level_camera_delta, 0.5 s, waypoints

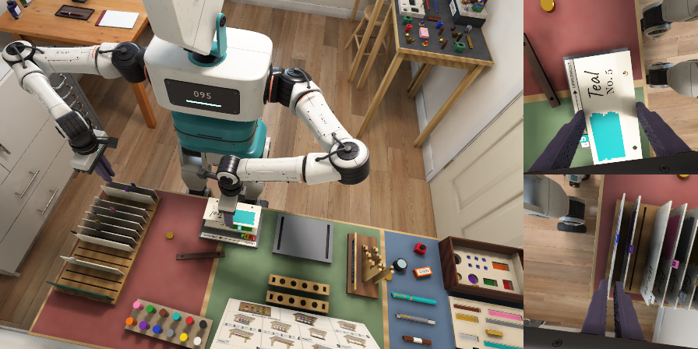R -462 908 539, 0 100 1, -20 1 -98, 10. L -46 938 433, 0 100 0, 16 0 99, 79. Base. Camera 1032, 5 85 53, 100 -5 0

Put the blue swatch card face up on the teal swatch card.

R502517500501500500500 L499508500500500500490 B500500500
